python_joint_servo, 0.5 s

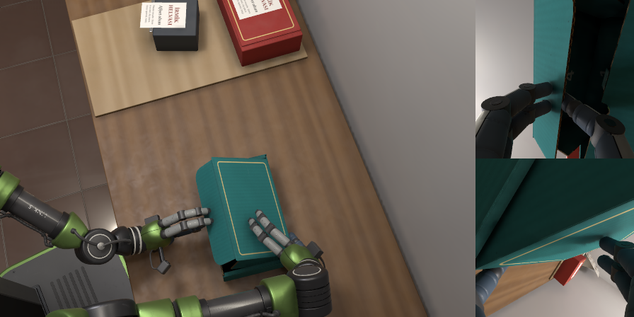R joints 14 26 53 26 -66 -134, 622 -190 106, -2 83 -55, -52 46 72, 102, tips 0 -61 145, 12 59 146, -12 58 146. L joints -55 3 57 -85 -38 106, 502 -106 122, 95 -20 24, 24 -5 -97, 3, tips 0 9 147, 12 -11 146, -12 -10 146. Torso joints 817. Base. Camera 433 -381 1208, 16 31 -94, 89 -46 0
right.servo_j([0.236, 0.448, 0.916, 0.461, -1.154, -2.343])
right.gripper.move(0.102)
right.move_thumb(0.000, -0.061, 0.145)
right.move_index(0.012, 0.059, 0.146)
right.move_middle(-0.012, 0.058, 0.146)
left.servo_j([-0.965, 0.054, 1.003, -1.481, -0.669, 1.843])
left.gripper.move(0.003)
left.move_thumb(0.000, 0.009, 0.147)
left.move_index(0.012, -0.011, 0.146)
left.move_middle(-0.012, -0.010, 0.146)
torso.move(0.817)
base.move(0.000, 0.000, 0.000)

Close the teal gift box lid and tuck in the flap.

right.servo_j([0.235, 0.443, 0.921, 0.462, -1.163, -2.339])
right.gripper.move(0.085)
right.move_thumb(0.000, -0.049, 0.147)
right.move_index(0.012, 0.058, 0.146)
left.servo_j([-0.919, -0.001, 1.181, -1.016, -0.641, 1.357])
left.gripper.move(0.020)
left.move_thumb(0.000, 0.020, 0.145)
left.move_index(0.012, -0.018, 0.147)
left.move_middle(-0.012, -0.019, 0.147)
